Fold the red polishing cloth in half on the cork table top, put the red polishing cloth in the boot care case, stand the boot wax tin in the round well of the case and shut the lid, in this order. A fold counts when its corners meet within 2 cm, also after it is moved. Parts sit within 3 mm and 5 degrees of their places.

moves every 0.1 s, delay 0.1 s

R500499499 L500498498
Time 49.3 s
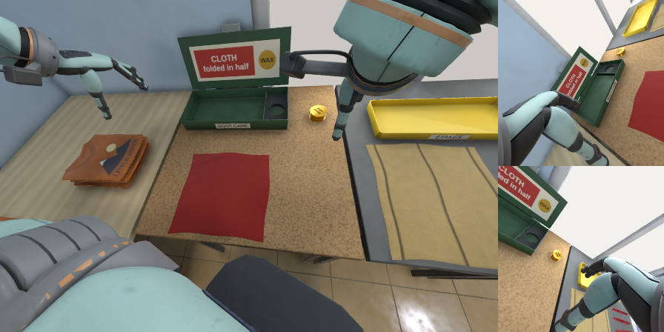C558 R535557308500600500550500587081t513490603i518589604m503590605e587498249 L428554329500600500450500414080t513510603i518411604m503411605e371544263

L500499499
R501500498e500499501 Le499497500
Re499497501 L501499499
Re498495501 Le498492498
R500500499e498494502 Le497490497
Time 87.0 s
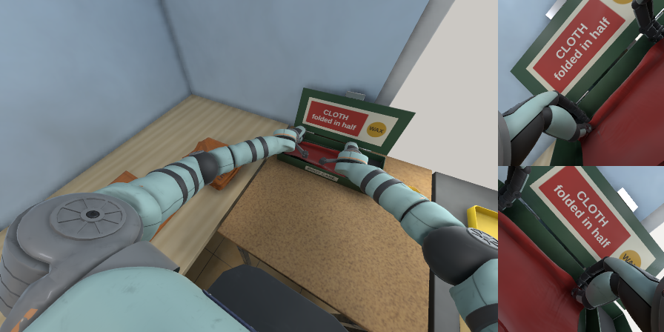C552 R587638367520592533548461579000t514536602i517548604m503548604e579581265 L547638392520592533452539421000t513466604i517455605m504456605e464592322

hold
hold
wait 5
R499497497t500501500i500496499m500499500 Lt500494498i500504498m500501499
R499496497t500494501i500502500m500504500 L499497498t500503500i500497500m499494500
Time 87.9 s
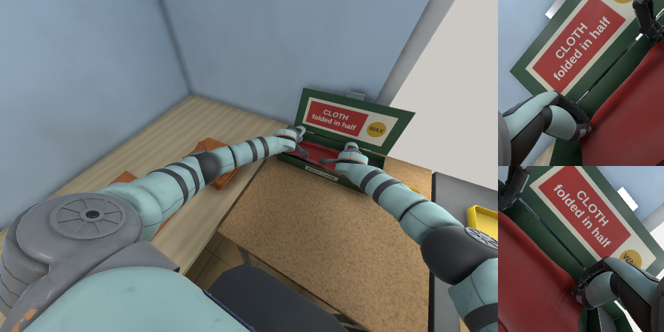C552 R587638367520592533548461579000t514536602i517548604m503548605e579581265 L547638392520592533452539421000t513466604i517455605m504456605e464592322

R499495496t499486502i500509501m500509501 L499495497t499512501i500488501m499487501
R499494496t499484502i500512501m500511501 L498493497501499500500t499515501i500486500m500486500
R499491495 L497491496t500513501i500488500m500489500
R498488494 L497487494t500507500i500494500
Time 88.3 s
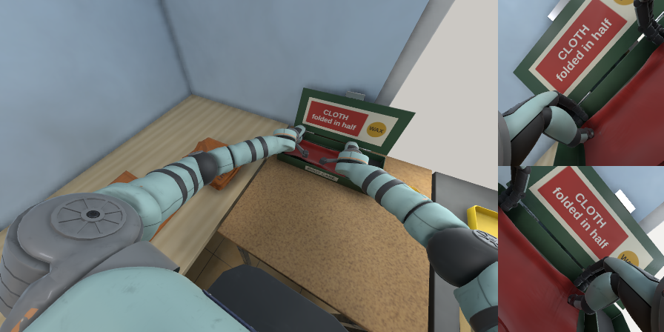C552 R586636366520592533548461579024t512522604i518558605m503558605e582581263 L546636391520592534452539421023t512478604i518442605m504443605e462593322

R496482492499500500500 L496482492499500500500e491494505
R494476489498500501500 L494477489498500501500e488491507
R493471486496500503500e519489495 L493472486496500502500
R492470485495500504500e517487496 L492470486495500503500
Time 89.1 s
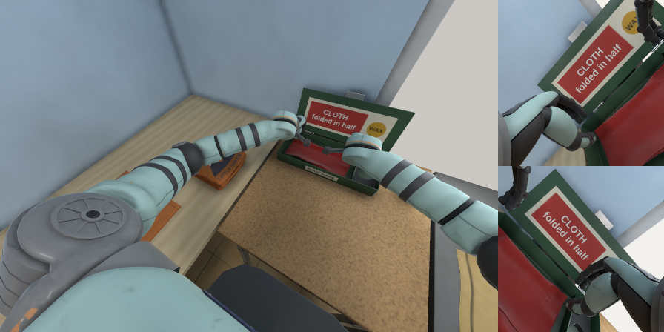C552 R582620359515596525549470582028t512519605i518559605m503560606e594576260 L542620383516595526451530418028t513481604i518440605m503440605e453587326

R500498499
L500498498
hold
hold
hold
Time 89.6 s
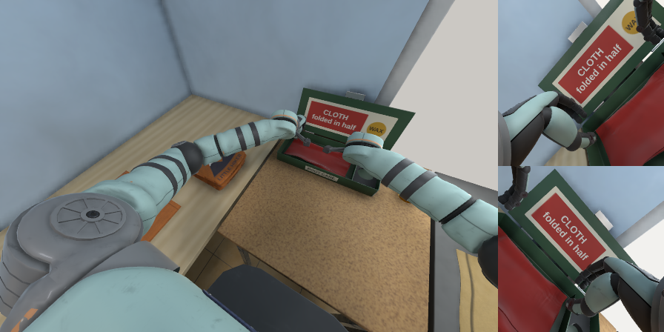C552 R582620359515596525549471582028t512519605i518559605m503560606e594576260 L542620383515595526451530418028t513481604i518440605m503440605e453587326

hold
hold
R500499499
hold
R500498499
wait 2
R502504502501500500500 L502504503
R505510507502500499500 L505510507501500499500
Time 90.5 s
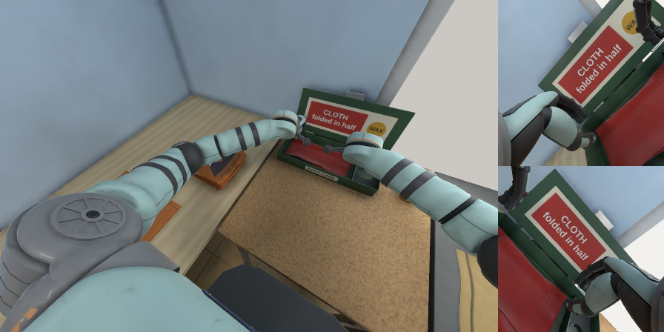C552 R582621360515596525549470582028t512519605i518559605m503560606e593576260 L542621384515595526451530418028t513481604i518440605m503440605e454587326

R508517511 L508517511502500499500
R509522514502500499500 L510522514502500499500
R509523514503500498500 L509523514502500498500
R508522512503500498500 L508522512
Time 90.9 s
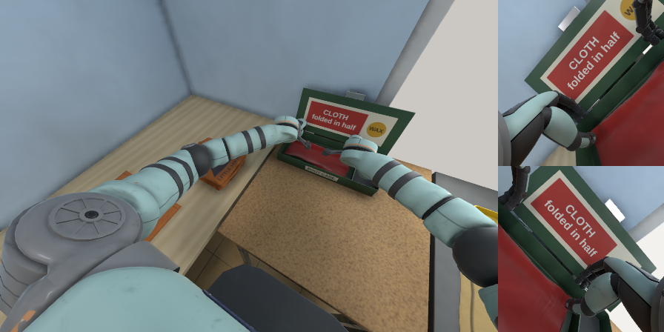C552 R586631366517594528549467581028t512519605i518559605m503560606e585578264 L546631390517594528452533419028t513481604i518440605m503440605e461589324

R504519506 L505519507502500499500
R501516500 L501516501
R500511498 L500511498
R500506498 L500506498500500500500
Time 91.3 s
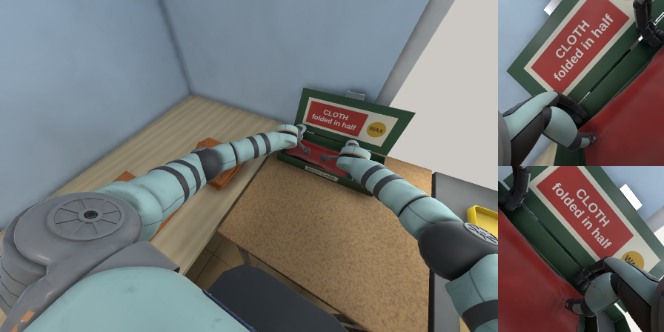C552 R587639368518594529549466580028t512519605i518559605m503560606e576580266 L547639392518594529452534419028t513481604i518440605m503440605e466591322

R499502497 L499503498
R499501495
R498501493 L498500497
R496500491t500496501 L498499495t500502501
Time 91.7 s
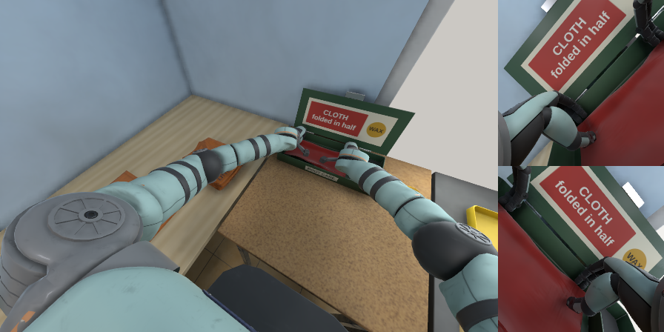C551 R587640368518594530549465580024t513523604i518559605m503560606e577581266 L547640392518594529452534419026t513479604i518440605m503440605e466591322

R495499491t500495501 L497499494
R496499490t500494501 L497499494t500504501
R496500491t500493501 L497499495
R497499492e507500497 L497499496t499505501
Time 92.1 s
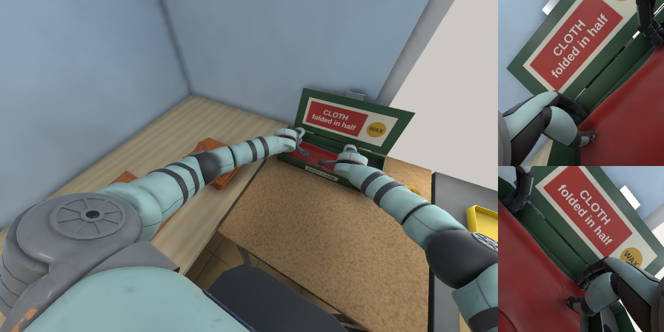C551 R585639364518594530549465580025t513522604i518559605m503560606e582583263 L546640390518594529452534419025t513478604i518440605m503440605e463592322

R497497494499500501500t500493501e505497499 L498497497499500501500t499506501
R500495497498500502500t500493501 L500494499498500502500
R503491502495500503500 L501490501495500503500t500505500
R505487507492500504500t500498500 L502486503493500504500t500501500
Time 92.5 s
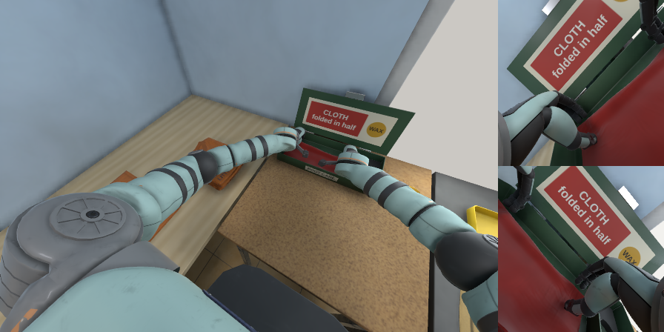C552 R585638364515595526549470582031t513515605i518559605m503560606e583580263 L545638390515596525451529418030t512483605i518440605m503440605e463590323

R505487508493500504500t500502500 L503488503493500504500t500498499
R504491506495500503500t500504500 L502492503494500504500
R502494503497500502500 L501494501t500498500
hold
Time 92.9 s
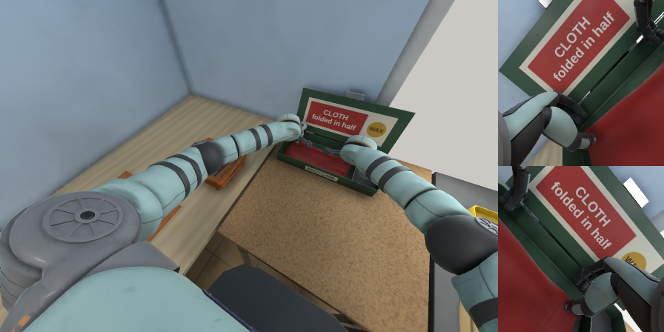C552 R586635367511598517551480584029t513518605i518559605m503560606e578576268 L546635391510598517450520416029t512482604i518440605m503440605e467586325

hold
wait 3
R500498497
R500498496
hold
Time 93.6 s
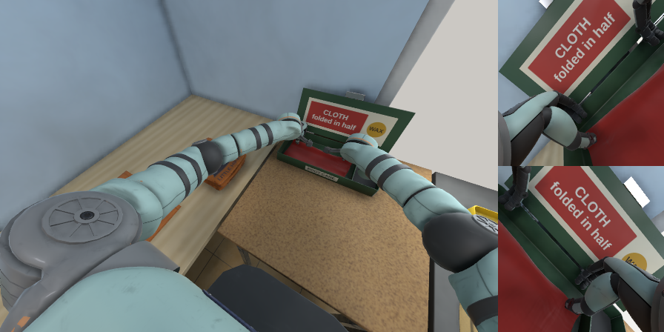C552 R586635367511598517551480584028t513519605i518559605m503560606e578576268 L546635391510598517450520416028t512481605i518440605m503440605e467586325

hold
hold
R499496497 L500497498
Re508503500 Le499501505
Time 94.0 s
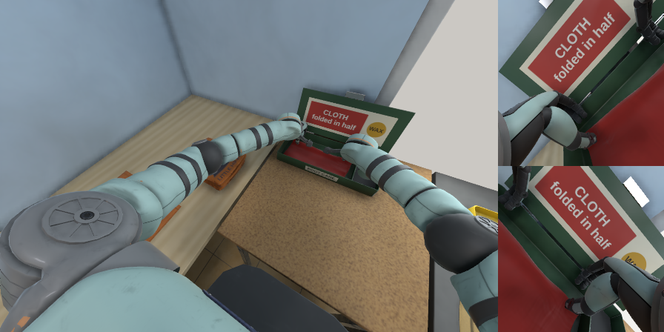C552 R586634367511598517551480584028t513519605i518559605m503560606e579576267 L546635391510598517450520416028t512481605i518440605m503440605e467586325

Re514509500 L500497499e497506508
Re515513500 Le496512508
Re514512501 Le497512507
R500498499e511510501 L500498499e498510506
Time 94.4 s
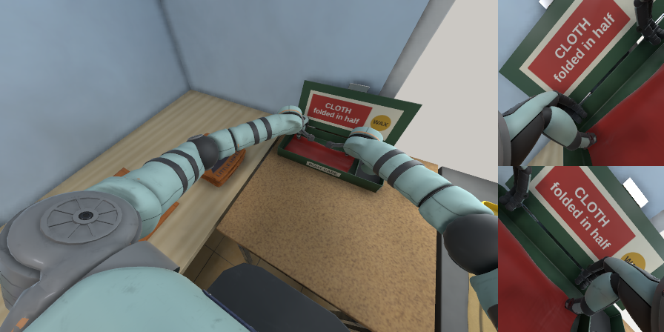C553 R584628364511598517551480584028t513519605i518559605m503560606e584574264 L545628388510598517450520416028t512481605i518440605m503440605e463584325

R500499498e506506502 L499499498e500507504
Re500502501 L499497498
hold
hold
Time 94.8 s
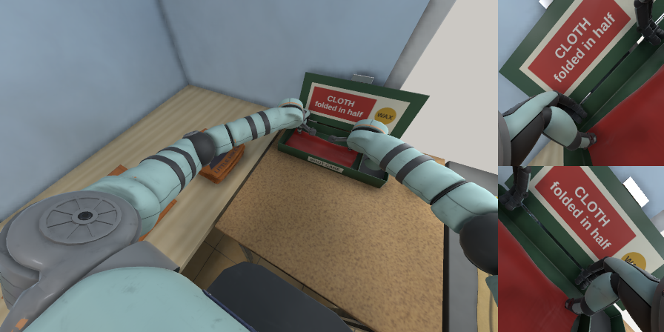C553 R584625363511598517550480584028t513519605i518559605m503560606e586573263 L544625387510598517450520416028t512481605i518440605m503440605e461583326

R500499498
hold
Rt500503500i500499500m500499500 L500499499499500500500t500497500i500503500m500503500
R499499498499500501500t500507498i500496499m500498499 L500499499t501494499m500501500
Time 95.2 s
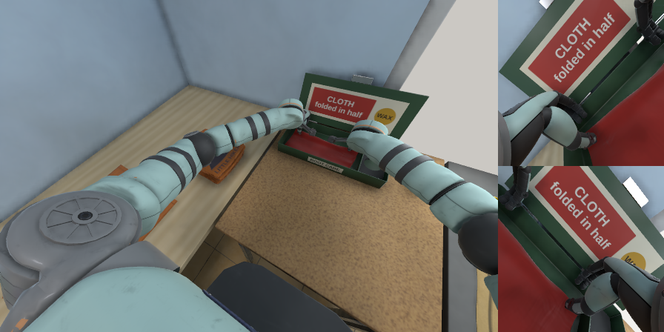C553 R584626363511598517551480584028t513519605i518559605m503559606e585573263 L544626387510598517450519416028t512481605i518441605m503441605e461583326

R499500497498500502500t500502500i500499500m500499500 L500500499498500501500t500498500i500501500
R499501496496500503500t500505499i500497500m500498500 L500502499496500503500t500497500i500502500m500501500
R499502496495500503500t501507498i500496499m500497499 L500503500495500503500t500501500i500501500
R499504497495499503500t500499500i500499500m500499500 L501504500495500503500
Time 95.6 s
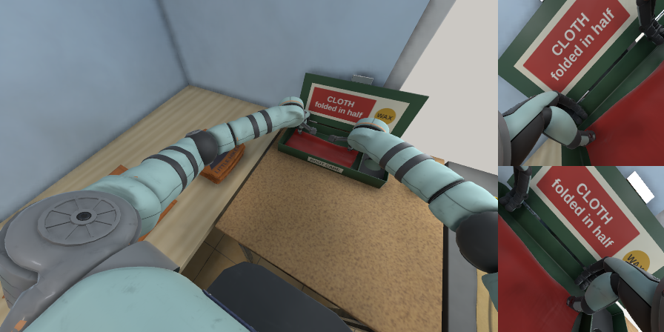C553 R583627362507599512551486585019t513525604i518556605m503557605e584573264 L544627387507599511449513415022t513478605i518443605m503443605e464582326

R499505497495500503500 L501505500495500504500
R498506497496500503500 L500506499496500503500
R499507497497500502500 L500507499497500502500
R499507497498500501500 L500507498t500499500
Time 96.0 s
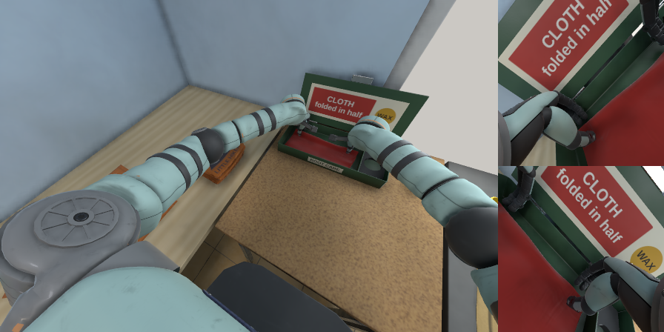C553 R583631361503600505551494586021t513522604i518556605m503557605e581573266 L544631388503600505449506414022t513479604i518443605m503444605e468581326

R500505498 L500506499
R500503499 L500504500
R500503498 L499503499
hold
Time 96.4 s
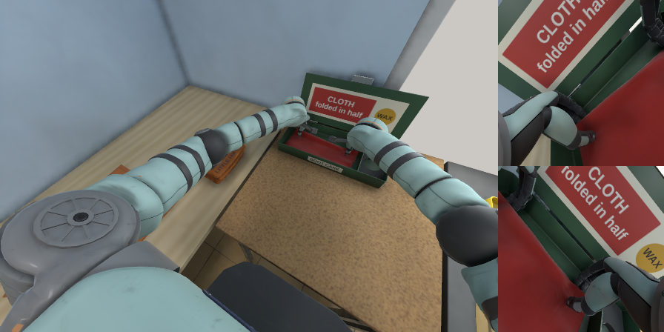C553 R583632362502600505551495586021t512523604i518556605m503557605e579573267 L544632388503600504449505414021t513478604i518443605m503444605e469581326

hold
Lt500501500
hold
Rt500502501i500496500m500496500 Lt500497500i500504500m500503500
R500502498t500503501i500495500m500495500 L499502499i500505500m500505500
R500502497m500495500 L499502498500500500500i500505500
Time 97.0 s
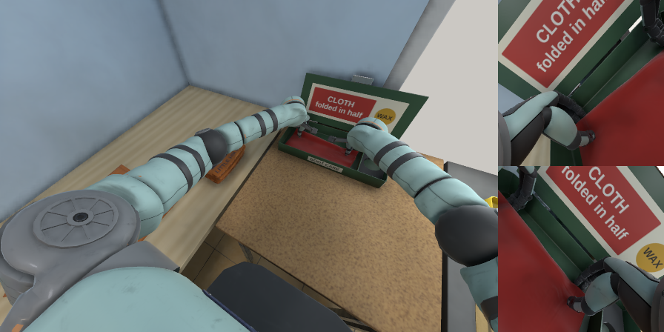C553 R583632362502600504551495586019t512524604i518555605m503555605e579573267 L544632388503600504449505414019t513476604i518445606m503444605e469581326

R500502497t501502500i500498500m500499500 L499502498t500497501
R499502497t501510497i500494498m500496499 L498501497t500497500i500504499
R499502496t502516495i500489497m500494498 L498502497t501490497i500508497m500503498
R499502496i500490497 L498502498t502485495i500512496m500506498
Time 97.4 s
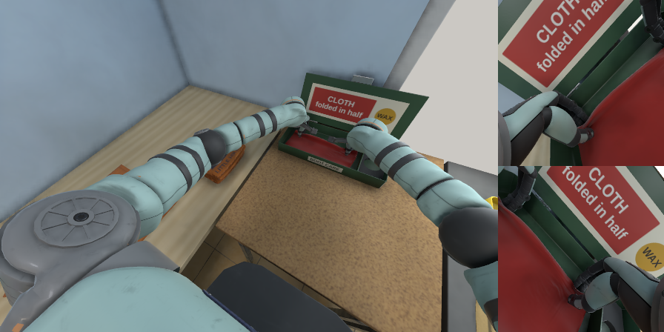C553 R582632361502600504551495586008t513530604i518550605m503551605e581574266 L544632387503600504449505414010t513472604i518450605m503448605e468581326

Rt501508497i500494498 Lt501488496i500509497
Rt500505499i499496499m500497499 Lt501492497i499506498
Rt500502500i499498500m500498500 Lt500494498m500502500
Rt499500500i500499500m500499500 Lt500497499i499503499m500501500
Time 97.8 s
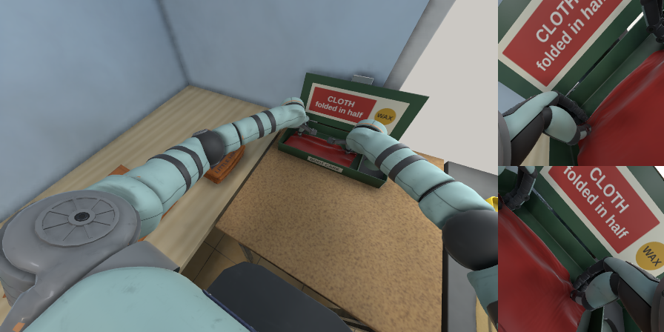C553 R582632360502600505551495586003t513533603i518547605m503550605e581574266 L544632387503600504449505414001t513467603i517454604m503452604e467582326

Rm500498500 Lt500500501i500502500m500499501
Rt500502499i500498499m500497499 Lt500498500i500503500m500500501
Rt500506498i500495498m500496498 L499501499t501495499i500505499m500501500
Rt500507498 Li500506498m500503499
Lt501494498
hold
Rm501497499
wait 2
R501501499501500499500 L499500500501501499500
R501500500503501498500 L500499500503501498500
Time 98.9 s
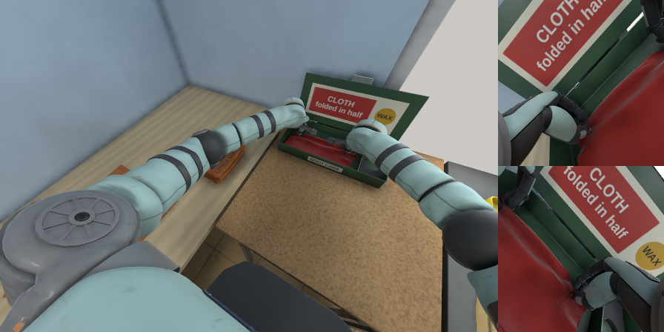C553 R582632360503600505551495586002t513533603i518547604m504549605e581574266 L544632387503600504449505414001t513467603i518454605m503453604e467582326

R502498501506501497500 L500497502506501497500
R503497502508501495500 L501495503508501496500
R504496503509501494500 L502493503509500495500
R504495504509500494500 L502491503510500494500
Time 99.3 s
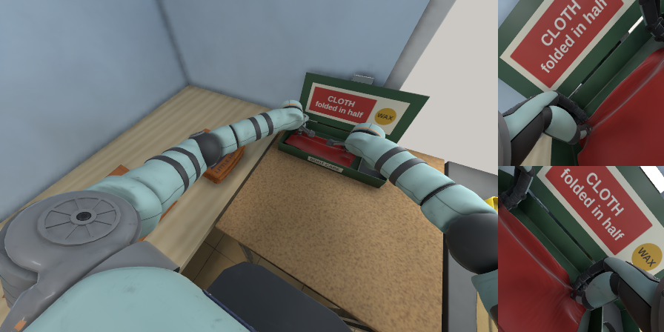C553 R583631362508599514552484584000t513535603i518546604m504548604e583576264 L544631388508599513448516416000t514467603i518455604m503453604e463584325

R504495504510500494500 L502492502510500494500
R503495503509500495500 L503493502509500494500
R502496502506500496500 L502495501506500496500
R501497501504500497500 L501497500504500498500t500494498
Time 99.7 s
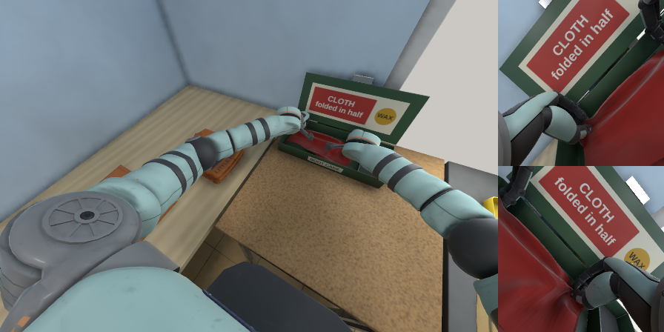C553 R585630364516595527550469581000t513535603i518546604m504547604e584577263 L545628390517595527450531419000t514467603i518455604m503454604e461586324

R501498499
hold
hold
Ri499496499
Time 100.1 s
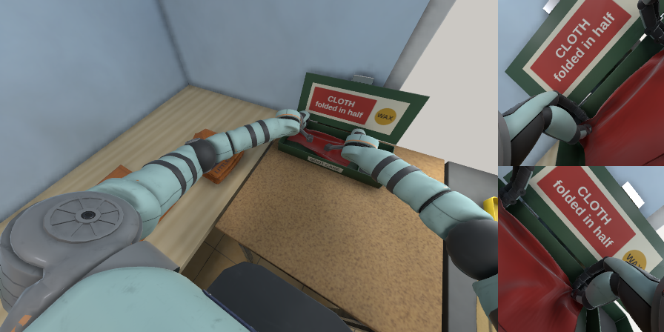C553 R585630365518594529549466580000t513535603i518546604m504547604e584577263 L546628390518594529450534420000t513467603i518455604m503454604e461587323

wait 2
Rm500499500
hold
Rt501505498i500496498
hold
Rm500499499
R500496498 L500496499
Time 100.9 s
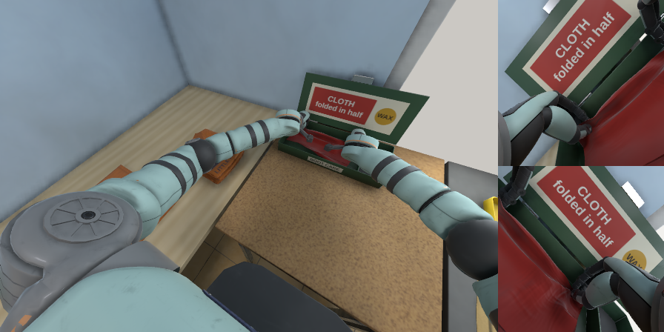C553 R585630365518594529549466580000t513535602i518546604m504546604e584577263 L546628390518594529450534420000t513467603i518455604m503454604e461587323

R500494498499500501500 L500494498499500500500
R499489498m500499500 L499491498
R499485498499500501500 L499487498498500501500
R500482498498500502500 L499484497497500502500
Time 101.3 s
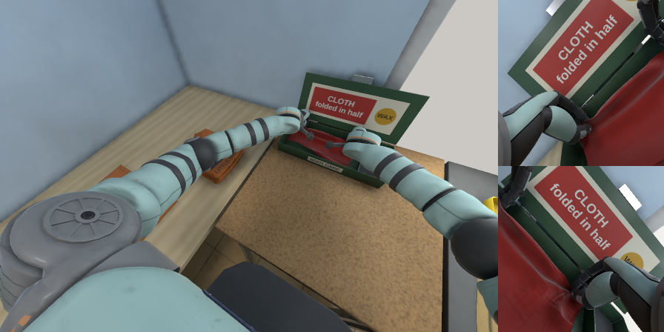C553 R585626365517595528550468581000t513535602i518546604m504546604e585576262 L545625390517595527450532419000t513467603i518455604m503454604e460585324

R500479497497500502500 L499481497498500502500
R499475496497500502500e507486502 L498477496497500502500
R498471495496500502500 L497472495496500502500
R497468494496500502500 L497468494496500502500
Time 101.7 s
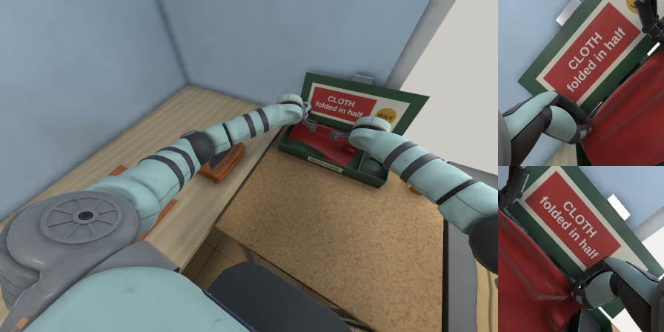C553 R584616364514596523551473582000t513535602i518546604m504546604e589570263 L545616389514596522449527418000t513467603i518455604m503454604e459581327

R497466493496500503500 L496466493496500503500e499482508
R496465492495500503500 L495465491495500503500
R495465490495500503500 L494465490495500503500
R494465489495500503500 L494465489495500503500
